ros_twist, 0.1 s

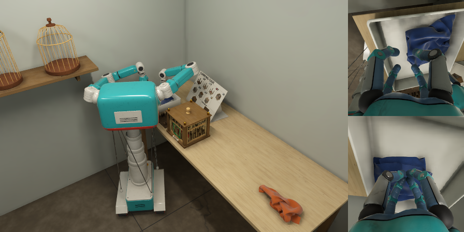R 408 -271 92, 1 0 -100, 11 99 0, 5, tips 0 -9 123, 9 0 123, 0 9 123, -9 0 124. L 464 -102 151, 10 -15 -98, 92 -36 14, 38, tips 0 26 123, 26 0 123, 0 -26 123, -26 0 123. Base. Camera -1658 -256 1353, 81 -4 -59, -6 -100 -2

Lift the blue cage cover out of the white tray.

right_twist: {linear: {x: -0.007, y: -0.002, z: -0.009}, angular: {x: 0.00, y: 0.01, z: -0.08}}
right_gripper: {position: 0.004}
right_thumb: {thumb_x: 0.000, thumb_y: 0.000, thumb_z: 0.000}
right_index: {index_x: 0.000, index_y: 0.000, index_z: 0.000}
right_middle: {middle_x: 0.000, middle_y: 0.000, middle_z: 0.000}
right_ring: {ring_x: 0.000, ring_y: 0.000, ring_z: 0.000}
left_twist: {linear: {x: 0.000, y: 0.000, z: 0.000}, angular: {x: 0.00, y: 0.00, z: 0.00}}
left_gripper: {position: 0.038}
left_thumb: {thumb_x: 0.000, thumb_y: 0.000, thumb_z: 0.000}
left_index: {index_x: 0.000, index_y: 0.000, index_z: 0.000}
left_middle: {middle_x: 0.000, middle_y: 0.000, middle_z: 0.000}
left_ring: {ring_x: 0.000, ring_y: 0.000, ring_z: 0.000}
cmd_vel: {linear: {x: 0.000, y: 0.000}, angular: {z: 0.00}}
